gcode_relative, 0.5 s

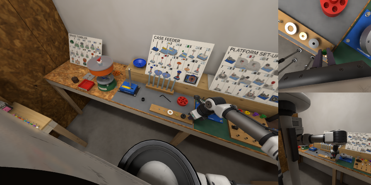R 656 -181 50, 13 13 -98, 71 -70 1, 15. Base. Camera 242 28 675, 60 24 -77, 37 -93 0

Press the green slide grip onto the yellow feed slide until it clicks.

G91 G1 X-22.5 Y65.7 Z37.1 A-0.2 B0.1 C-5.9 S9.3
